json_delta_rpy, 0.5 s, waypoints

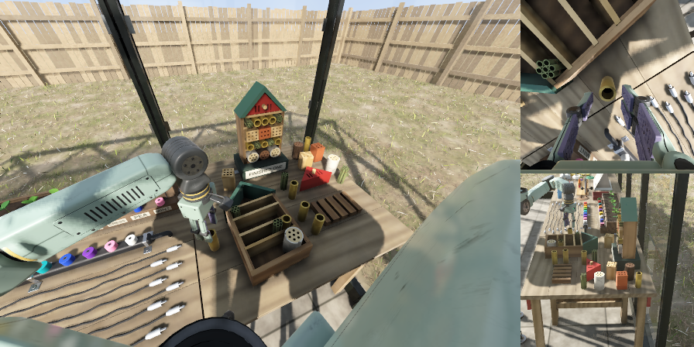R 539 -97 117, 0 0 -100, -63 77 0, 47. Base. Camera 224 -50 561, 61 -45 -65, -59 -80 0

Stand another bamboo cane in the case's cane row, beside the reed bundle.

{"arm": {"position": {"x": -0.1, "y": 0.0, "z": -23.1}, "rotation": {"roll": -0.1, "pitch": -0.1, "yaw": 0.0}, "grip": 0.22}, "base": {"forward": -0.1, "left": 0.0, "turn_left": 0.0}}
